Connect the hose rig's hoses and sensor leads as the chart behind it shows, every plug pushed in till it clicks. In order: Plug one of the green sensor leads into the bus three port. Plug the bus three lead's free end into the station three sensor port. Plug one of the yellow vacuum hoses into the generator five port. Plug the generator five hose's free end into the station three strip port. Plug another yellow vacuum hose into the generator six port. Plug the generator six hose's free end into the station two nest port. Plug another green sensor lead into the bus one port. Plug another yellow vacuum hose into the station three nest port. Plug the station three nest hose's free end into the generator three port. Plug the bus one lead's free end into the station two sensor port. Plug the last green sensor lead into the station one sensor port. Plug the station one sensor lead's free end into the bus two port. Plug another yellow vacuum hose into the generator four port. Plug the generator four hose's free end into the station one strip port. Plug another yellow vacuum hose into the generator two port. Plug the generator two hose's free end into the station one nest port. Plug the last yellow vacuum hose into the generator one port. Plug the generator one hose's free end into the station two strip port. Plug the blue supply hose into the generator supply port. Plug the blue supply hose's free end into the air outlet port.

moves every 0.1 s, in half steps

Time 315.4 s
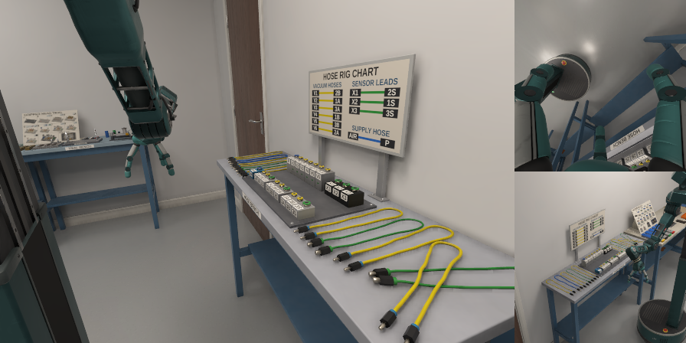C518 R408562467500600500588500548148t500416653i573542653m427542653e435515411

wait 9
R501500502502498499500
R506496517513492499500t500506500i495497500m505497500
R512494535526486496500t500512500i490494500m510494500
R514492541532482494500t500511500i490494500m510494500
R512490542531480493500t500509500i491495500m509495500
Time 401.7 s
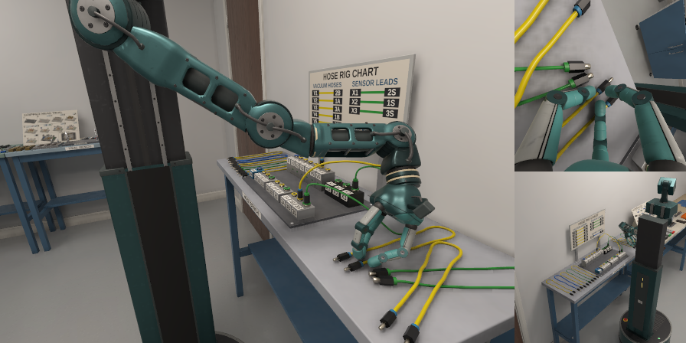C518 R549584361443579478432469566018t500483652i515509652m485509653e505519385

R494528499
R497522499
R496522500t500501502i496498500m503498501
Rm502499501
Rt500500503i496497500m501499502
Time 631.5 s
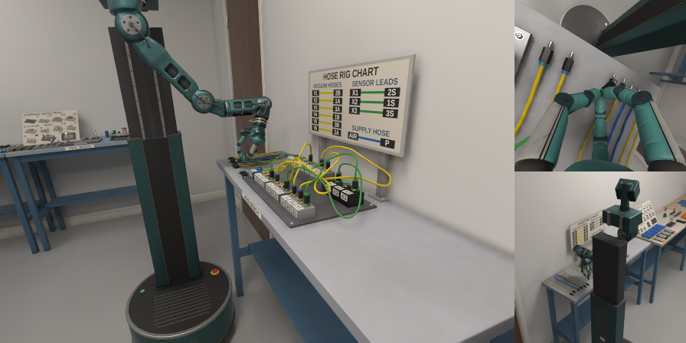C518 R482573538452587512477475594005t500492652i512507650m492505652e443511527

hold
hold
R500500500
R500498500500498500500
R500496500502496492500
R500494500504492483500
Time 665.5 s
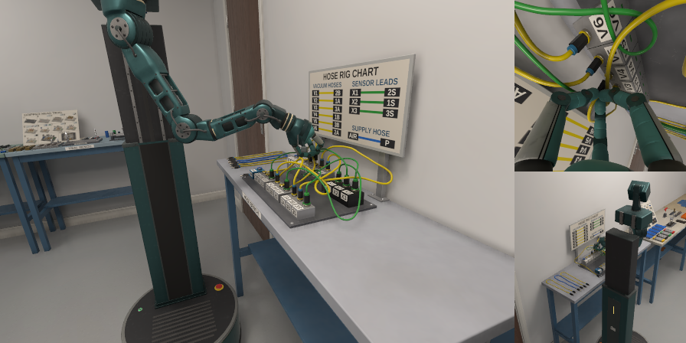C518 R547558479551572547423515561002t500489651i505503648m490506651e440530474

R498526501
R498524501
R499522498
hold
hold
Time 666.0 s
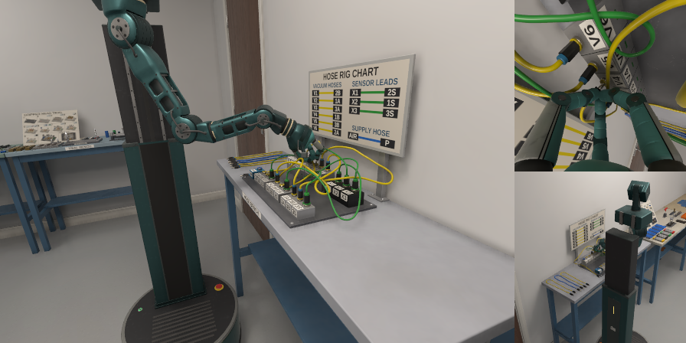C518 R547562479550572547422514561002t500490651i505503649m490506651e440531474

Rt500496502i504502504m500500501
R498502501t500499500i502501501m502499499
Rt500504499i497498499m506496497
Rt500501501i501501502m501499501
Rt500501500i499499500m503498499
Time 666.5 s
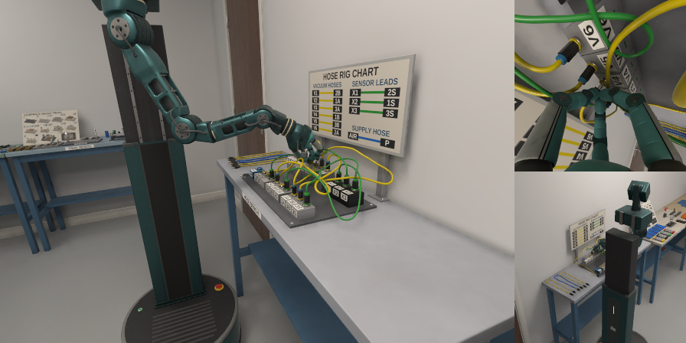C518 R547562479550572547422514561003t500489652i507504651m490506652e440531474

Rt500503498i496498498m507496496
R500500500t500505498i494496497m508495496
R500494500t500498501i503501502m499500500
R500490500t500503499i497498499m506497497
Rt500504498i496497497m507496496
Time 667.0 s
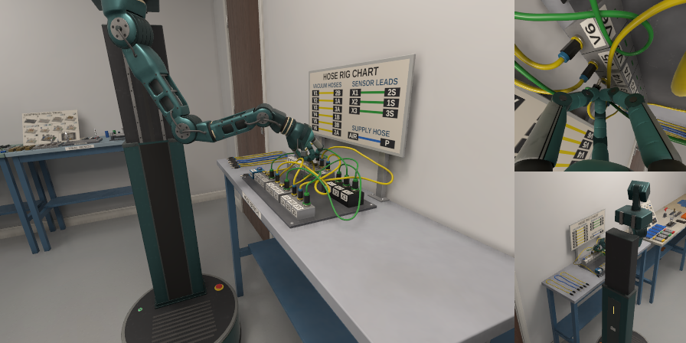C518 R547561479550572547422514561000t500490651i506503651m493504651e440531474

Rt500502499i498499499m503498499
R500500500t500504498i495497497m505497497
Rt500505498i494496497m506496497
Rt500506498i493496496m507496496
Rt500506497i491495495m508495495
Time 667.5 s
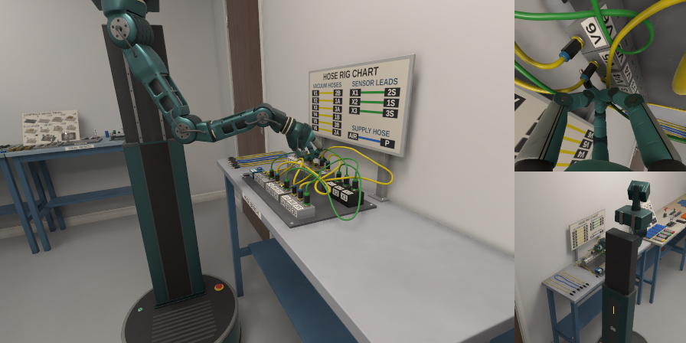C518 R547561479550572547422514561000t500491651i505503651m493504651e440531474

Rt500499501i503502502m498501502
Ri504502502
Ri505503502m497502502
Ri502501501m498501501
hold
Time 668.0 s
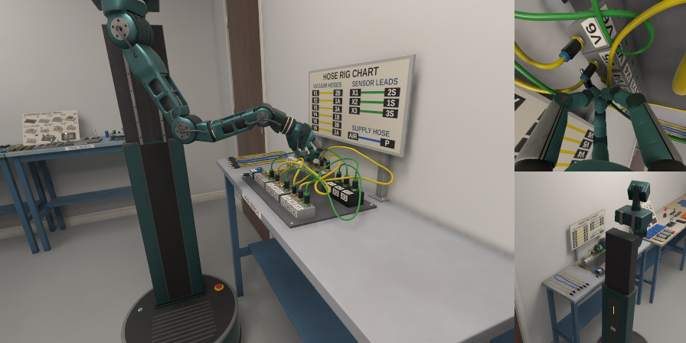C518 R547561479550572547422514561003t500490652i508505652m491505653e440531474

Rm500500499
hold
Ri502501501
hold
Rt500499500i503502501m499501501
Rt500493500i509505500m494503500
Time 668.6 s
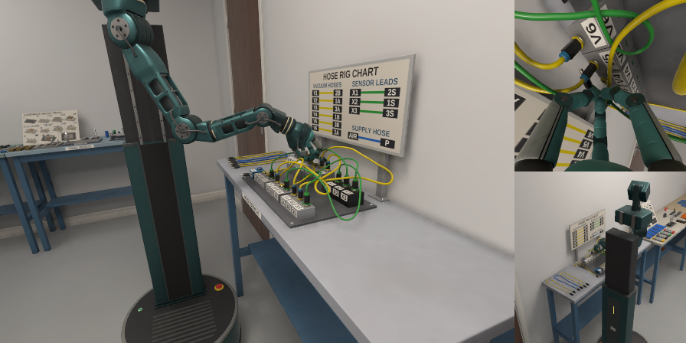C518 R547561479550572547422514561003t500490652i509505652m491505652e440531474

Rt500493500i510506500
Ri510506500m495503500
hold
R500488500i506503501
R500470500i504502502
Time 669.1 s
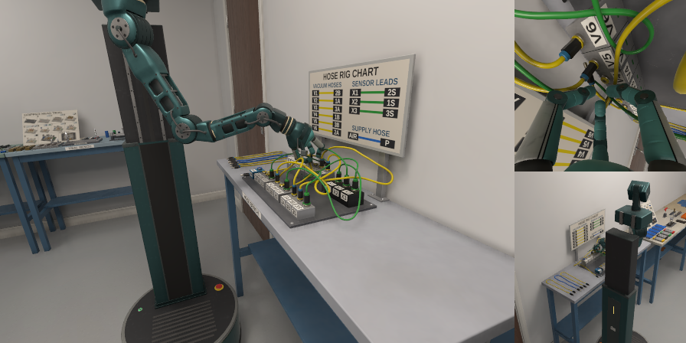C518 R547560479550572547422514561020t500483652i518510651m485509652e440530474

R500450500
R500434500i500500502
R500424500i498499501
R500418500i497498500
R500424500i496498499
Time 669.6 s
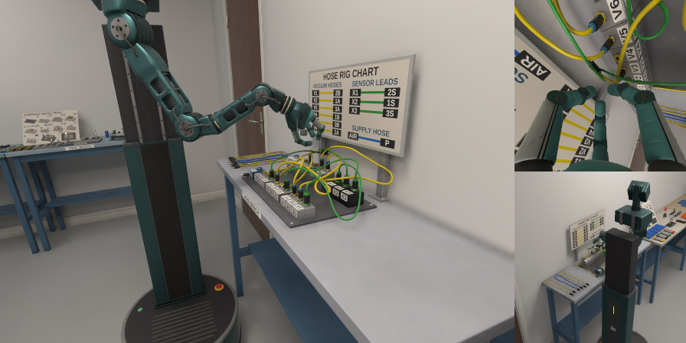C518 R547543479551572547422514562021t500483652i519511654m485509652e444528473

R500434500i497498499
R500458500
hold
hold
hold
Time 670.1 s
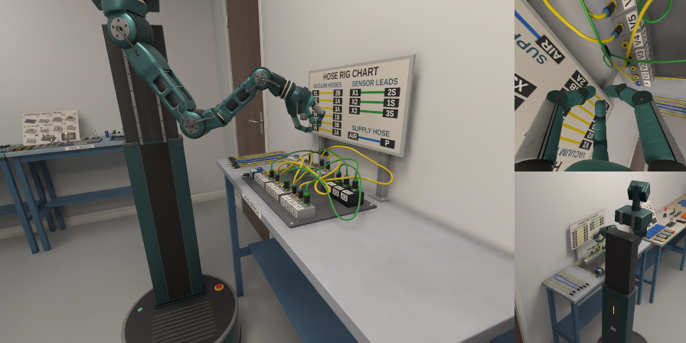C518 R547533479550572547422514561018t500483652i516509653m485509652e447526472

hold
hold
hold
hold
hold
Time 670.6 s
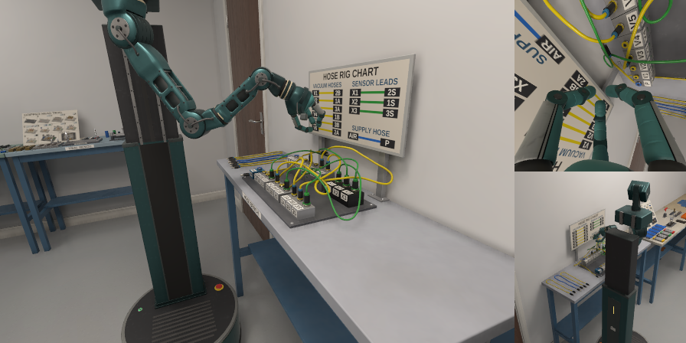C518 R547533479550572547422514561018t500483652i516509653m485509652e447526472

hold
R496504519492500503500t500498500i500500499m499501500
R493512538484502505500
R492516547479502508500i501500500
R491518550476502510500
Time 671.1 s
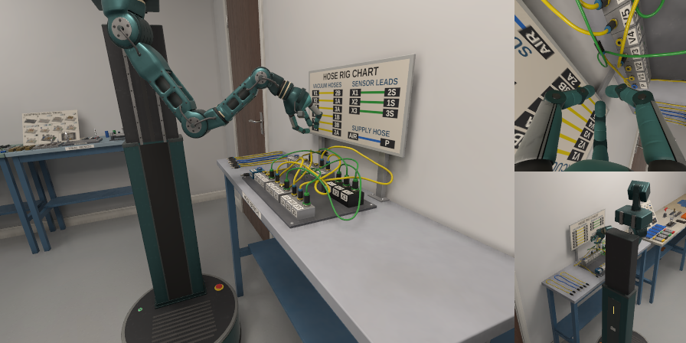C518 R546536485548578540422517561020t500481652i516509652m484509652e447527477

R491520550471502511500
R492524547471502511500
R493528542474502511500
R495534534478502509500
R497538521483502506500
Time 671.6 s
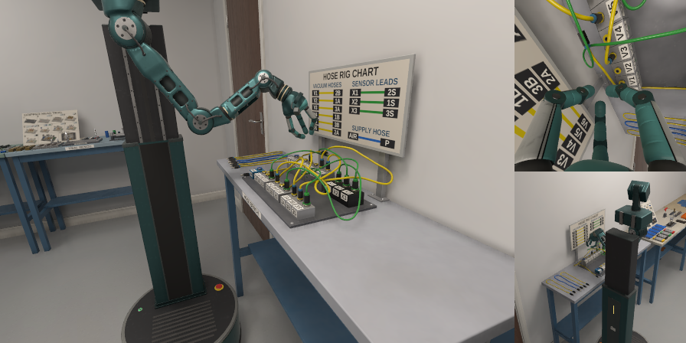C518 R544544497540590517421524557021t500481652i516509652m484509652e448526487

R499540510489502505500
R499526503
R500510500498500501500
R499500498
hold
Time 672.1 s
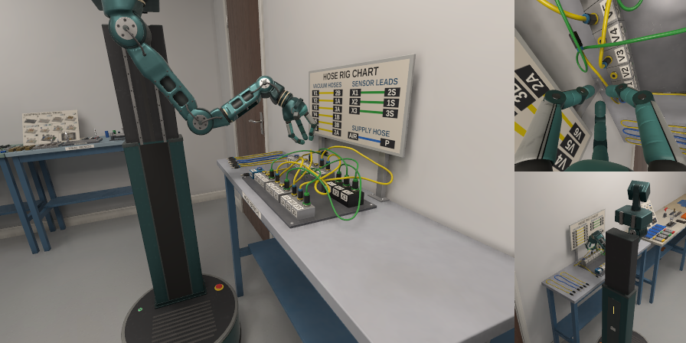C518 R543548497539591513421525556021t500481652i516509652m484509652e448526488

R501504502
R512528504
R521550508
R524558509
R523554507
